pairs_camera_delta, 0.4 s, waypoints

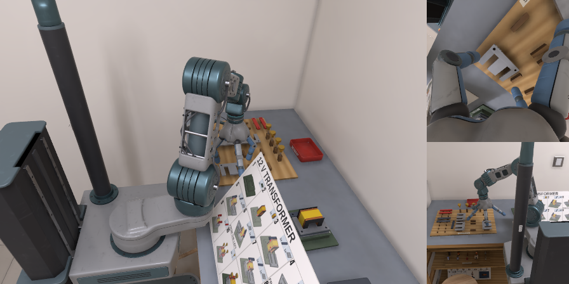R 76 61 1060, -1 86 51, 99 -8 15, 100, tips 0 -60 157, 124 0 138, 0 60 157, -124 0 138. Base. Camera 764, 2 -80 -60

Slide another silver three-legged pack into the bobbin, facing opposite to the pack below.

position x=-3 y=+35 z=+30 rotation rx=+0.4 ry=+0.2 rz=-0.3 grip=+1 thumb thumb_x=+0 thumb_y=+0 thumb_z=+0 index index_x=+0 index_y=+0 index_z=+0 middle middle_x=+0 middle_y=+0 middle_z=+0 ring ring_x=+0 ring_y=+0 ring_z=+0 | base forward=+0 left=+0 turn_left=+0.0
